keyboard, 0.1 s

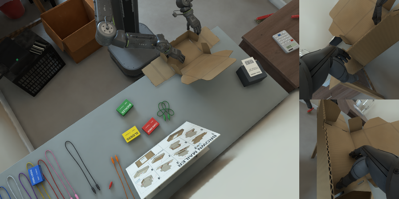R 171 1147 681, 3 100 -1, 100 -3 -7, 81, tips 13 -10 103, 17 88 105, 3 89 105, -10 90 102, -24 87 86. L 288 1132 859, 15 97 -19, -60 24 76, 49, tips 13 -9 104, 18 -71 105, 3 -70 105, -10 -70 102, -24 -72 92. Base. Camera 1939, 1 94 33, 100 -1 0

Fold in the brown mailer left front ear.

L> a7 r5 s5 i2 j2 z2
